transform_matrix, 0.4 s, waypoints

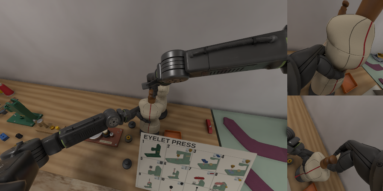R 484 -1 367, 2 -1 -100, 91 41 2, 19, tips 14 17 105, 13 58 106, 5 38 59, -9 35 52, -18 34 46. L 482 0 184, -15 -87 -47, -99 17 0, 58, tips 12 -7 105, 18 -81 107, 3 -74 106, -11 -76 103, -23 -76 91. Base. Camera 134 7 709, 69 5 -73, 8 -100 0
right matrix: -0.408 0.913 0.021 0.484 0.913 0.408 -0.006 -0.001 -0.014 0.017 -1.000 0.367; gripper: 0.019; thumb: 0.014 0.017 0.105; index: 0.013 0.058 0.106; middle: 0.005 0.038 0.059; ring: -0.009 0.035 0.052; little: -0.018 0.034 0.046
left matrix: -0.077 -0.986 -0.146 0.482 -0.459 0.165 -0.873 0.000 0.885 0.000 -0.466 0.184; gripper: 0.058; thumb: 0.012 -0.007 0.105; index: 0.018 -0.081 0.107; middle: 0.003 -0.074 0.106; ring: -0.011 -0.076 0.103; little: -0.023 -0.076 0.091
base: 0.000 0.000 0.000

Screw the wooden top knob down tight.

right matrix: -0.411 0.912 0.013 0.484 0.912 0.411 -0.007 -0.001 -0.011 0.009 -1.000 0.367; gripper: 0.014; thumb: -0.002 0.021 0.104; index: 0.029 0.054 0.105; middle: 0.005 0.038 0.058; ring: -0.009 0.035 0.051
left matrix: -0.070 -0.988 -0.138 0.483 -0.460 0.154 -0.874 0.000 0.885 0.003 -0.466 0.184; gripper: 0.043; thumb: 0.014 -0.034 0.100; index: 0.019 -0.077 0.108; middle: 0.003 -0.064 0.105; ring: -0.011 -0.072 0.103
